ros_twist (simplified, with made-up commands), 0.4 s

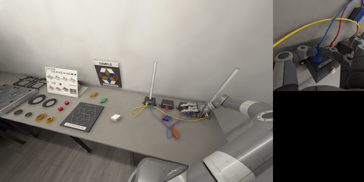R 603 -214 34, 8 57 -82, 2 82 57, 3, tips 0 -16 156, 30 95 176, 0 11 159, -30 97 176. Base. Camera 22 173 752, 73 14 -66, 19 -98 0

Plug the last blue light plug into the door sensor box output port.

twist: {linear: {x: 0.037, y: 0.000, z: 0.000}, angular: {x: 0.00, y: 0.00, z: 0.00}}
gripper: {position: 0.000}
thumb: {thumb_x: 0.000, thumb_y: 0.000, thumb_z: 0.000}
index: {index_x: 0.000, index_y: 0.000, index_z: 0.000}
middle: {middle_x: 0.000, middle_y: 0.000, middle_z: 0.000}
ring: {ring_x: 0.000, ring_y: 0.000, ring_z: 0.000}
cmd_vel: {linear: {x: 0.000, y: 0.000}, angular: {z: 0.000}}
